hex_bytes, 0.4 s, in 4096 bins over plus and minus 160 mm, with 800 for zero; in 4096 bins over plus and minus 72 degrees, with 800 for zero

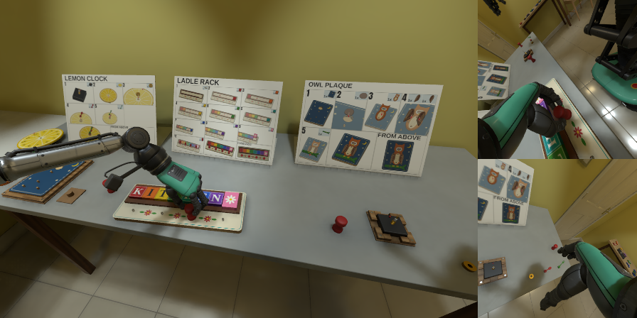R 474 224 183, 0 100 -1, 84 1 54, 96, tips 15 -12 123, 21 106 124, 4 106 125, -13 107 122, -28 104 102. L -148 438 329, -3 100 4, -96 -3 27, 25, tips 15 -27 124, 23 -68 125, 5 -66 124, -10 -43 56, -22 -42 51. Base. Head 11 32. Camera 494, -2 63 77, 100 3 0

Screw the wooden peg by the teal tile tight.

80080080080080080000080080080080080080080080080080080080080080080080381C8047F17FD3C393D8018428007FF7BD80280E7B68047FE81F85E80381C833800800800800800
